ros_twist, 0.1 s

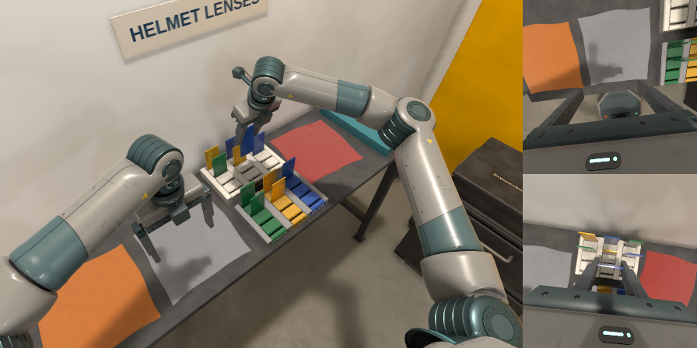R 761 -283 186, 35 0 -94, 0 -100 0, 51. L 577 41 188, 0 0 -100, 0 -100 0, 128. Base. Camera 195 137 829, 50 -42 -76, -64 -77 1

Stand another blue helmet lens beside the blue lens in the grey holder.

right_twist: {linear: {x: -0.135, y: -0.063, z: 0.089}, angular: {x: 0.00, y: 0.00, z: 0.00}}
right_gripper: {position: 0.047}
left_twist: {linear: {x: 0.001, y: 0.005, z: -0.001}, angular: {x: 0.00, y: 0.00, z: 0.00}}
left_gripper: {position: 0.128}
cmd_vel: {linear: {x: 0.000, y: 0.000}, angular: {z: 0.00}}
